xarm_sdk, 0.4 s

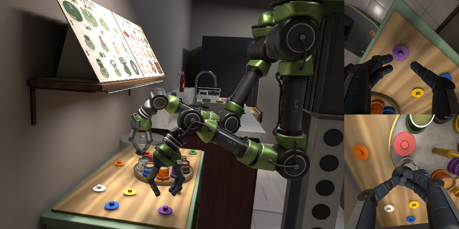R 589 22 121, 0 0 -100, -100 9 0, 5, tips 0 -11 145, 12 10 147, -12 12 146. L 423 309 87, 0 0 -100, 85 53 0, 33, tips 0 26 145, 12 -25 146, -12 -24 147. Base. Camera 294 1088 477, 15 -97 -18, -99 -16 5
right.set_servo_cartesian([589.1, 21.9, 121.3, -179.9, 0.1, -95.0])
right.set_gripper_position(35)
right.move_thumb(0.0, -11.3, 144.9)
right.move_index(11.5, 10.3, 146.5)
right.move_middle(-11.5, 11.6, 146.4)
left.set_servo_cartesian([423.4, 308.9, 87.2, -179.9, 0.0, 121.7])
left.set_gripper_position(224)
left.move_thumb(0.0, 25.8, 145.3)
left.move_index(11.5, -24.7, 146.2)
left.move_middle(-11.5, -24.3, 146.5)
base.move(0.0, 0.0, 0.0)

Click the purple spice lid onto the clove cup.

right.set_servo_cartesian([509.6, -53.8, 122.0, -180.3, -0.2, -95.1])
right.set_gripper_position(0)
right.move_thumb(0.0, -2.2, 141.3)
right.move_index(11.5, 3.3, 143.9)
right.move_middle(-11.5, 3.8, 143.4)
left.set_servo_cartesian([423.7, 308.3, 85.5, -180.2, -0.2, 121.0])
left.set_gripper_position(226)
left.move_thumb(0.0, 26.1, 145.4)
left.move_index(11.5, -25.0, 146.3)
left.move_middle(-11.5, -24.3, 146.6)
base.move(-0.1, 0.1, 0.0)
